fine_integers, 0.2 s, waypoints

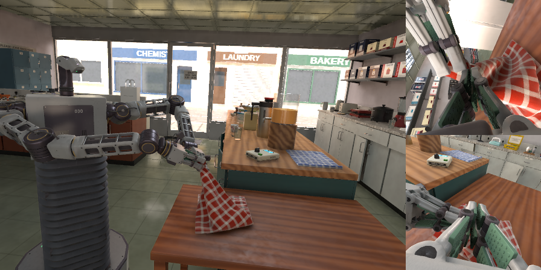R 629 419 968, 20 88 -43, 95 -27 -13, 3. L 608 452 927, 95 -27 -13, -23 -37 -90, 2. Camera 1437 -129 1295, -80 56 -21, 56 83 5
62921,41942,96827,-17867,-12357,-10133,264,60826,45195,92685,-15360,13102,-16079,194

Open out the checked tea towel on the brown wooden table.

62921,41906,96871,-17897,-12460,-10002,0,57860,47802,92637,-16093,12450,-15895,4210
